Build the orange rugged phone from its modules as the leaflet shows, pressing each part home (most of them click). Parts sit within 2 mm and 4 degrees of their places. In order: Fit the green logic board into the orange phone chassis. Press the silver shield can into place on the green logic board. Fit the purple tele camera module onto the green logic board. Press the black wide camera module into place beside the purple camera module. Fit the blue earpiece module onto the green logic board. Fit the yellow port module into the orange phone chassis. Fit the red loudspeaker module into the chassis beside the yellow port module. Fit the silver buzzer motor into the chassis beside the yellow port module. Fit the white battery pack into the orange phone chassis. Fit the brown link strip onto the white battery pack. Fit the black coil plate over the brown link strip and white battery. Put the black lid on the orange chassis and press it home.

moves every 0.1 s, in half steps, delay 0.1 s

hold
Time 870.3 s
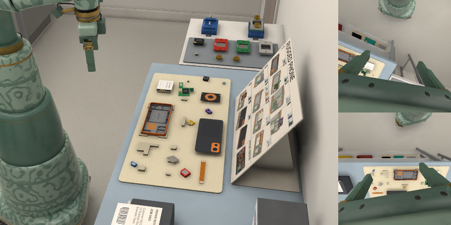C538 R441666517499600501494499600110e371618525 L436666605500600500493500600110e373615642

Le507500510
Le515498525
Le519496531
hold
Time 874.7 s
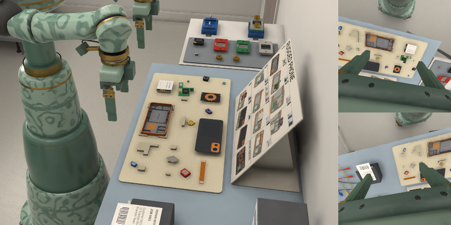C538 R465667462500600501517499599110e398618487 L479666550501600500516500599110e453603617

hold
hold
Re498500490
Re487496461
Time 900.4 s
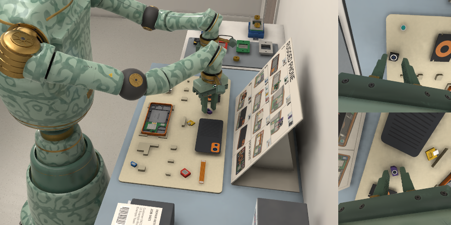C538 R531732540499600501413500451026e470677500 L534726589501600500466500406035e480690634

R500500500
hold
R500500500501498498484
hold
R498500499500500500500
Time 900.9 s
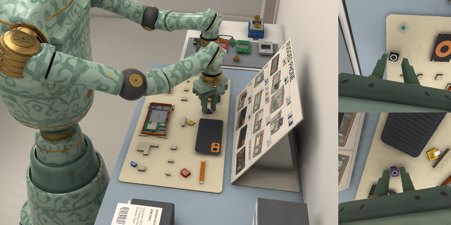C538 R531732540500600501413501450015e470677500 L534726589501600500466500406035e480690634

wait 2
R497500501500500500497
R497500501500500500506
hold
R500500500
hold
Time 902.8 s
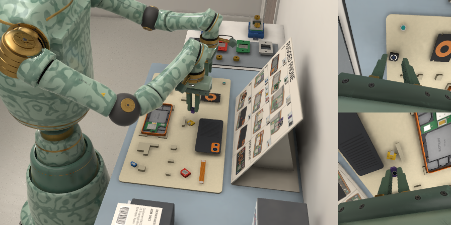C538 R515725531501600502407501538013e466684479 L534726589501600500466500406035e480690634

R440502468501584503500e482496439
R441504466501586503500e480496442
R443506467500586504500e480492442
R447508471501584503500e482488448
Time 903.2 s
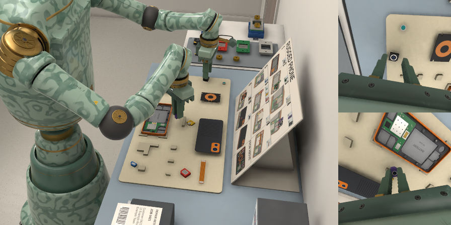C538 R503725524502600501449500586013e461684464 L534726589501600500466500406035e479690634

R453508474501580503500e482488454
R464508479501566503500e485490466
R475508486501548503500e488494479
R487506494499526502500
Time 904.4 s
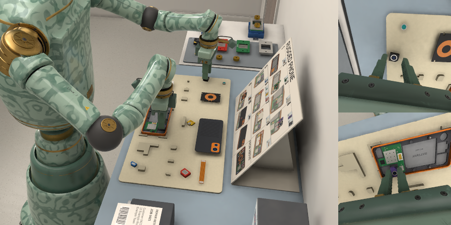C538 R491730517499600501515499599013e456682454 L534728589501600500466500406035e479691634

R499508502 L497514501
R498504499
hold
hold
R500502500500500500510 L500500500500498500484
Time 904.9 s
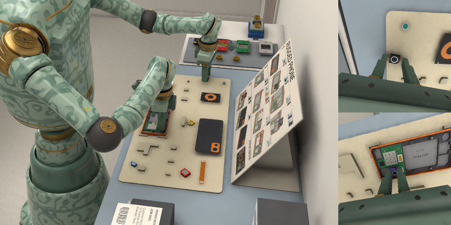C538 R491731517500600501515499599013e455684454 L533730589501600500466500406035e477693633

R500502500500500500505
hold
hold
L499500502500500500496
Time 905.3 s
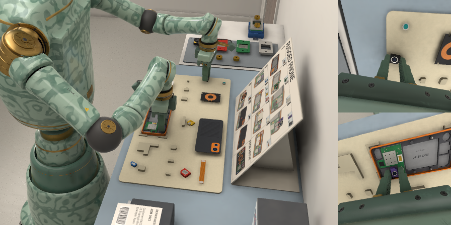C538 R491731517500600501515499599018e455684454 L533731589501600500467500406022e477693633

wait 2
L498500499
hold
R498498499
R498492499
R500486500
R499488502
hold
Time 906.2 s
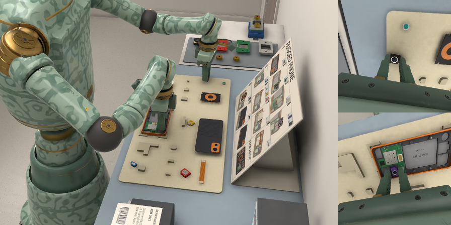C538 R491730517500600501515499599018e456683454 L533731589501600500467500406022e477693633

hold
R498500499500500500482
hold
hold
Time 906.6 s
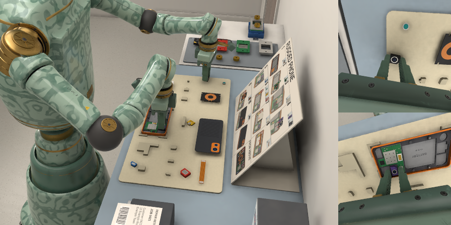C538 R491729517500600501515499599017e456682454 L533731589501600500467500406022e477693633

hold
R500500500
R500508500
R500516500500502500500
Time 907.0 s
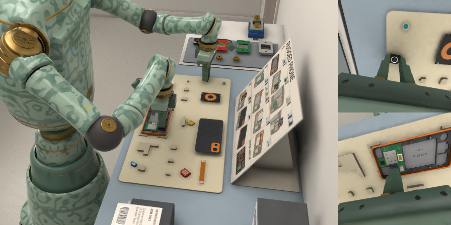C538 R491730517500600501515499599000e456682454 L533731589501600500467500406022e477693633

R500520500
R500524500
R500526500
hold
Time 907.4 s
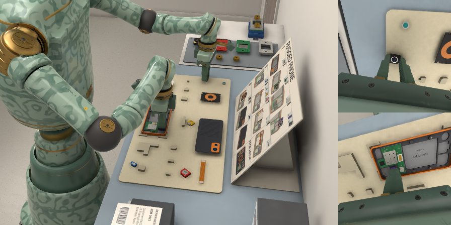C538 R491730517500600501515499599000e456683454 L533731589501600500467500406022e477693633

hold
R500500500 L504480502
R497478497499502502524 L501462498500498500500
R490466484500508500500e497482479 L490464482500488500500
R477468463501514498500 L477476463502472501500
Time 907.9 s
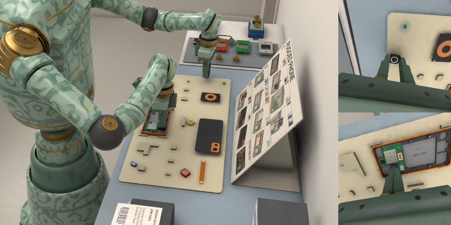C538 R491728516499600500516500599015e457681453 L533726589501600500469500405022e479691634

R467474434500520500500 L467482438500454500500
R457476412502526501500 L456486418500442500500
R447480394502530501500e418474410 L444488402500436500500
R441486385500530500500e401474413 L438490390500434500500
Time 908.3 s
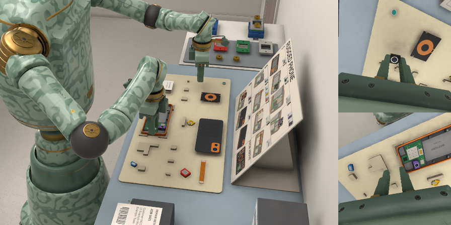C538 R483722501500600502533499594024e449676440 L525722574501600501505501400022e482687631

R443492390499530502500e398472425 L437492387499434502500
R450498402499528502500 L439496388497434501500
R462506425499524502500 L438500390498434499500e512488422
R474510451499518502500 L438502390500434500500e507490413
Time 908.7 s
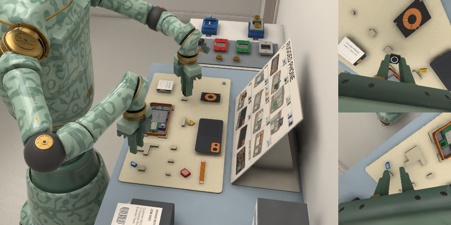C538 R472721478500600501552499585024e427670424 L512721549501600501552500415022e487683618

R487508476 L439504388499434502500e501488408
L441506389498434499500e492488406
R500498500 L444508397498434499500e486490412
L449512410498436499500e481494421
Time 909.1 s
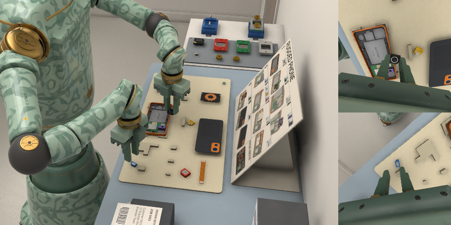C538 R469722474499600501557499582024e420668420 L498723525501600501587500450022e487680598

L463514432498448499500
L474512455498462499500
L488508479497480501500
L496502494497494501500
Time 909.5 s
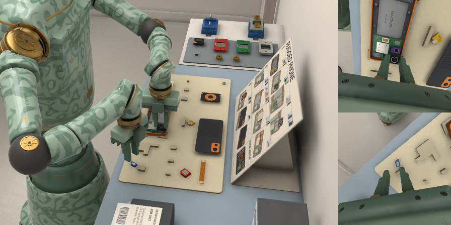C538 R469722473499600501557500582024e420668420 L491726511501600501599499483022e484679584

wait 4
L499500502
hold
L499500502
hold
hold
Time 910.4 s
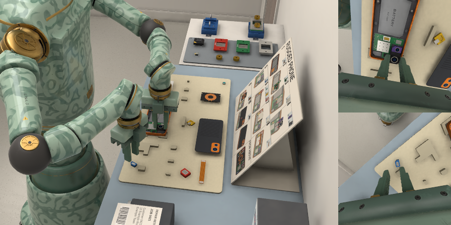C538 R469722474499600501557500582024e420668420 L491726511501600500599499484022e483679583

hold
L500504500
L501508498
L501512498
L500512500
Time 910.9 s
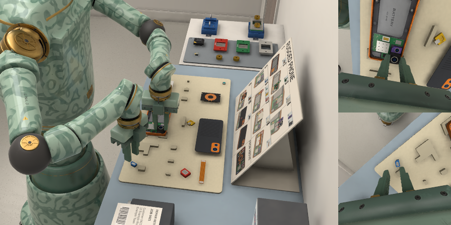C538 R469722474499600501557500582024e420668420 L491727511501600500599499484022e483680583

L499510502
L499506502500500500510
L500502500500500500505
hold
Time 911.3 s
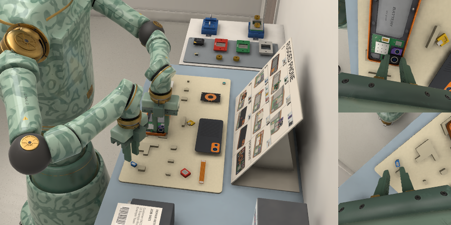C538 R469722474499600501557500582024e420668420 L491729511500600500599500484030e482681583

hold
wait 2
L497496501
L497494501500500500473
hold
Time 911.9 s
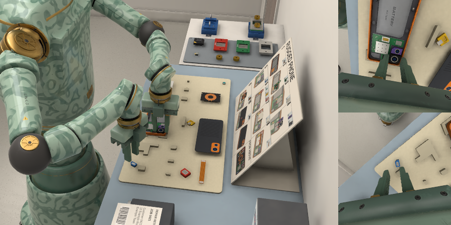C538 R469722474499600501557500582024e420668420 L491729511500600500599499484026e482681583

hold
hold
hold
L500506500
L502514501
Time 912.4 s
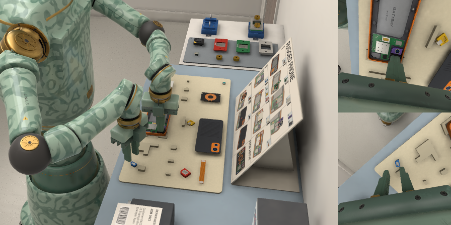C538 R469722474499600501557500582024e420668420 L491729511500600500599499484000e482681583

L499518502
L499524502
L499524502
hold
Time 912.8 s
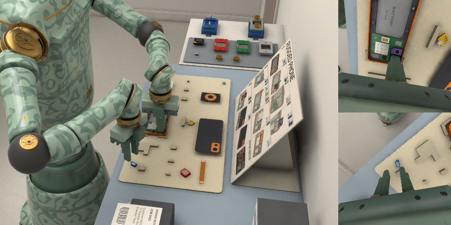C538 R469722474499600501557499582024e420668420 L491730511501600499599499484000e482681583

hold
R503512503 L499500502
R506524507 L503476503
R505528509 L516464514500510500500
R502526510 L530468529500524500500
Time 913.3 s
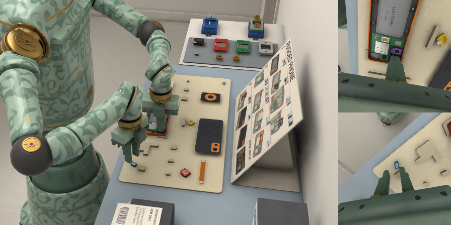C538 R470725474499600501557500582024e421670421 L491728511500600500599500484000e483680583

R501524507 L553474547500538500500
R499524502 L575476561500548500500
R500518500 L583482569500552500500e512504550
R499510502501500498485 L577490566500550500500
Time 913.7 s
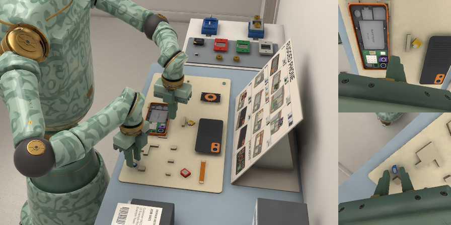C538 R470731476499600501557500582024e421673422 L503721521501600500591499459000e487677591

R499504502 L560500552500542500500
L542506537501530498500
L522504519501516498500
R498500499
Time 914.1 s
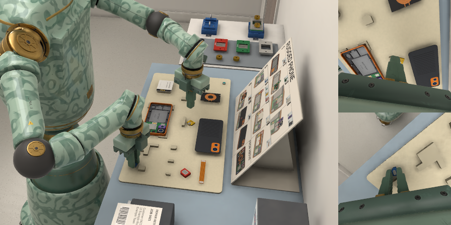C538 R470732476500600502557499582011e421674422 L517721533500600500574500432000e488679598

R498500499500500500497 L498500499
hold
hold
hold
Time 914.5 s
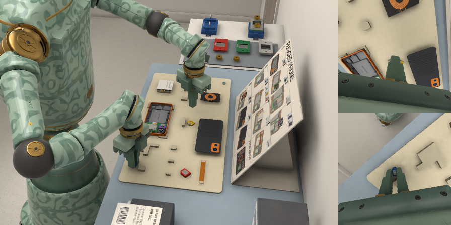C538 R470732476500600502557499582011e420674422 L517721533501600500572499431000e488679599

R500480500
R500464504
R503468521500492500500
R509478548500482500500
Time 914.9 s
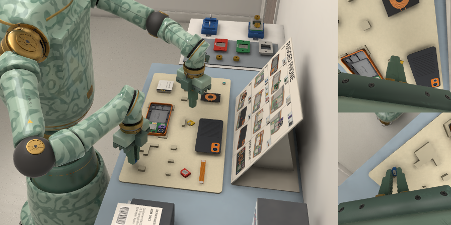C538 R471728476500600502557499582011e421672422 L517721533501600500572499431000e488679599

R518488581500472500500
R524494606500466500500
R525498617500462500500
R525502613498462499500e589530583
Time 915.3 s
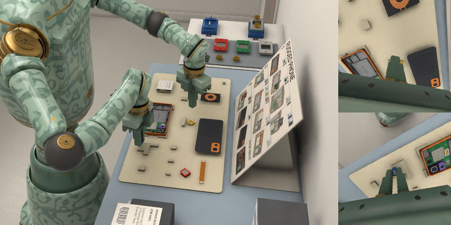C538 R475725495499600502537499593011e436676430 L517721533501600500572500431000e488679599

R518508590498468499500
R512510560500478500500
R506506529
R500502509503496499500
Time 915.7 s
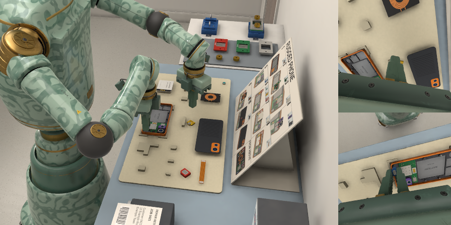C538 R479727513499600500517500599011e451680445 L517721533501600500572500431000e488679599

hold
R498500499500500500500
hold
hold
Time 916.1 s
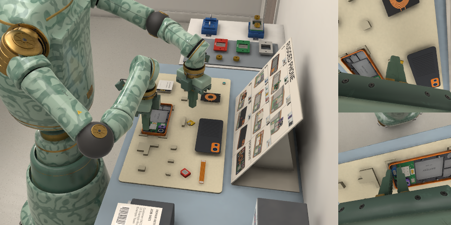C538 R479727513499600501516499599011e451681446 L517721533501600500572499431000e488679599

R501504498
R501510498
R500512500
R500512500500502500505
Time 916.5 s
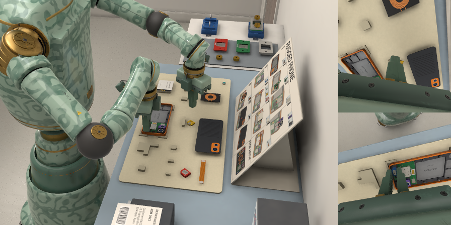C538 R479729513499600501516499599011e451682446 L517721533501600500572499431000e488679599

hold
hold
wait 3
R497500501500500500484
hold
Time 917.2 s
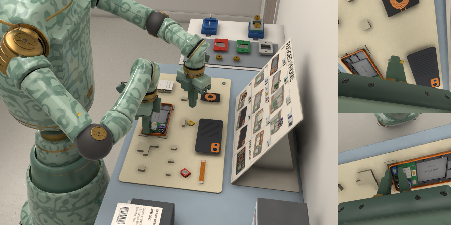C538 R479730513499600501516499599016e450683446 L517721533501600500572499431000e488679599

hold
hold
R501500503
R499500506
R499504506501498498500
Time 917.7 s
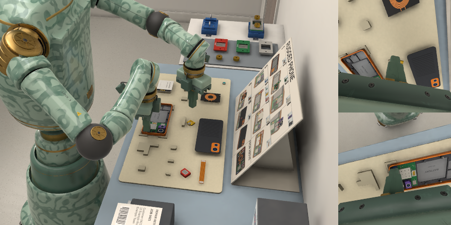C538 R479730513499600501517499599000e450683446 L517721533501600500572499431000e488679599

R501510503
R500512500500500500500
R500510500
hold
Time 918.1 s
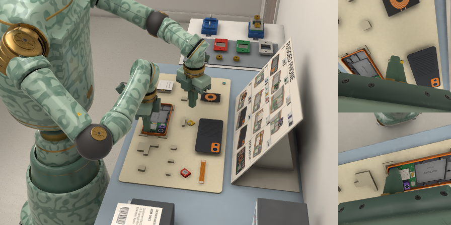C538 R479731514500600501516499599000e450684447 L517721533501600500572499431000e488679599

hold
hold
R500492500
R501476498500496500534 L500500496
R505474489500480500500e501490494 L498504481
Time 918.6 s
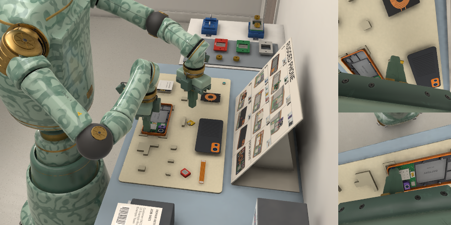C538 R479730514499600501516499599000e451683447 L517721533501600500572500431000e488679599

R510482478500460500500e491500491 L493510464
R521486464500436500500e483504485 L491520456
R530488450500418500500e480506482 L493528457
R537492440500410500500e476508480 L494520475
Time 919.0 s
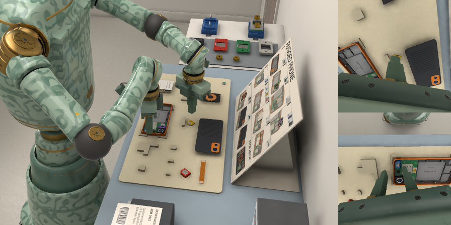C538 R482726509499600501486499599034e449682445 L516724526500600500572500431000e486679592

R541492435500408500500e476508485
R542492433498408499500e478510490 L500498500
R540496432498408499500e481514493
R541500431500408500500e484516497
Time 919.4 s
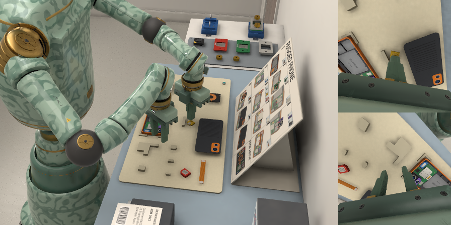C538 R491724495499600501426498567034e444684441 L516726523501600500572500431000e485680589

R543502432500408500500e488518503
R542502433499408497500e491520509
R541504435499408497500e496522514
R539506439499408497500e500520515
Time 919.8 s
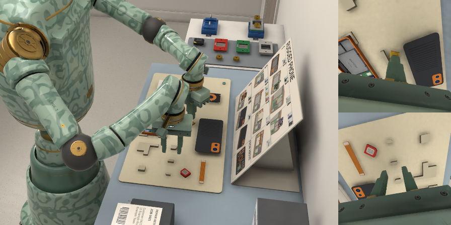C538 R500725480499600501400499504034e441688442 L516726523501600500572500431000e485680589

R534508445499410497500e503508508
R526510459499426497500e503504508
R517510473499448497500e502508510
R508506488499472497500e501508507
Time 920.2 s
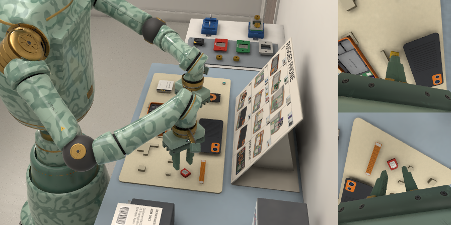C538 R507727468499600502417500444034e442690444 L516726523501600500572500431000e485680589

hold
hold
hold
hold
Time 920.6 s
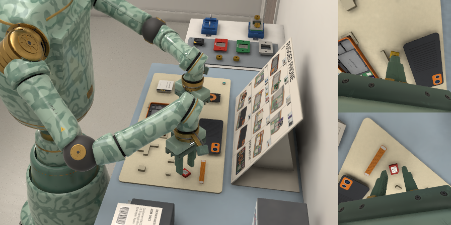C538 R508728466500600501425501434034e442691445 L516726523501600500572500431000e485680589

hold
R499498502
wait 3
L497512501500498500500
L497522501
L497522501500498500500
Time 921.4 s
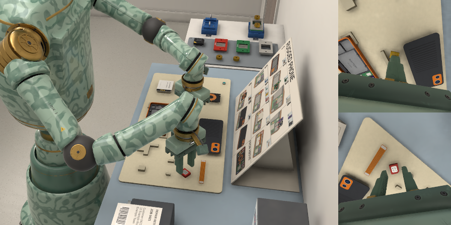C538 R508728466500600501425501434034e442691445 L516728523501600500573500431000e485681589

L497516501
L500508504
L500502509
L502502514
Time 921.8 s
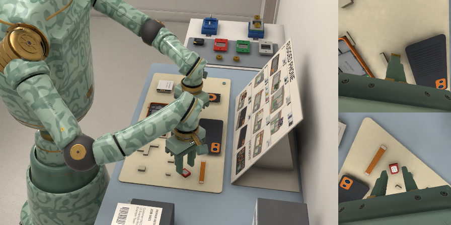C538 R508728466500600501425501434034e442691445 L515731523501600500573499432000e484682589

L502502519
L503502521
L503502521
L502502519
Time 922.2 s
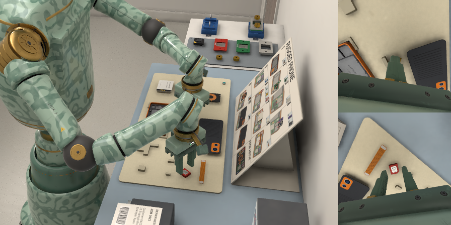C538 R508728466500600501425501434034e442691445 L516731526501600500573499432000e484683592

L503502517
L500500513
L499500511
L499494506
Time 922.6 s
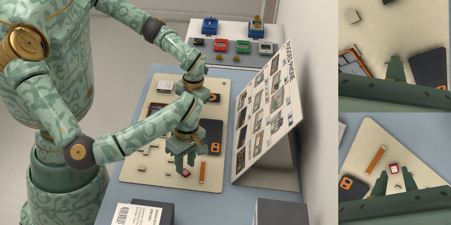C538 R508728466500600501425501434034e442691445 L517731530501600500573499432000e485684595

L501486503500500500534
L502482501
L501482503
L499484502500502500500
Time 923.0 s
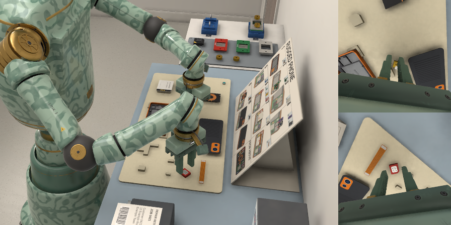C538 R508728466500600501425501434034e442691445 L517729531501600500573499432031e486683596

L500488500500504500500
L498492499
hold
hold
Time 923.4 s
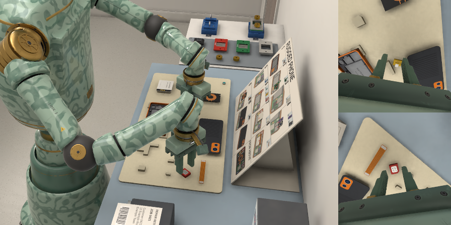C538 R508728466500600501425501434034e442691445 L517726531501600500572499431034e486681597

hold
L498498490500484500466
L496496476500464500500
L492500459500444500500
